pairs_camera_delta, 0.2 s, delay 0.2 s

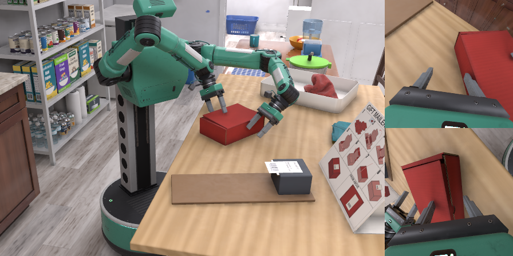R 118 -71 1957, 32 95 2, -59 19 79, 72. L 263 10 1835, -66 75 5, -38 -40 83, 80. Base. Camera 838, 1 -91 -42

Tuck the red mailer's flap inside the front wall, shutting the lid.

R: position x=-1 y=+8 z=+5 rotation rx=+0.2 ry=+0.0 rz=+0.2 grip=-1 | L: position x=+0 y=+0 z=+0 rotation rx=+0.0 ry=+0.1 rz=+0.0 grip=+1 | base forward=+0 left=+0 turn_left=+0.0
